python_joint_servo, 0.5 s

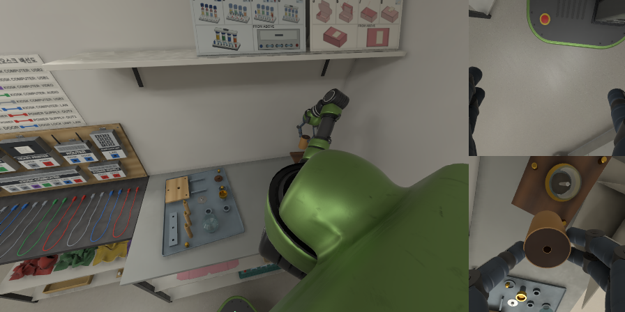R joints 77 58 71 38 -107 130, 292 -848 1138, -1 -1 -100, -99 15 1, 38, tips 0 -28 145, 12 28 146, -12 26 146. L joints 0 -55 130 0 -108 0, 74 219 742, 13 0 -99, -99 0 -13, 126, tips 0 75 145, 12 -74 147, -12 -74 147. Torso joints 601. Base. Head -47 41. Camera 88 -65 1616, 52 -55 -65, -73 -68 0
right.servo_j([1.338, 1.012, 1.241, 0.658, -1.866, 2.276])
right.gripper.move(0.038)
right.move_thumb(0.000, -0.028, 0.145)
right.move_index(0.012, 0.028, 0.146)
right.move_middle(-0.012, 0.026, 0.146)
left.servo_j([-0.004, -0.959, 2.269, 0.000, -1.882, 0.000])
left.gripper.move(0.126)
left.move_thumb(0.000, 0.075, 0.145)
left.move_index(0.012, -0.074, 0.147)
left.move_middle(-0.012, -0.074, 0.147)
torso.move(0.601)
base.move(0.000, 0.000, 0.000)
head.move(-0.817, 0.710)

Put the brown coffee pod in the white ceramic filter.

right.servo_j([1.417, 1.121, 0.977, 0.627, -1.759, 2.199])
right.gripper.move(0.022)
right.move_thumb(0.000, -0.016, 0.142)
right.move_index(0.012, 0.017, 0.143)
right.move_middle(-0.012, 0.017, 0.144)
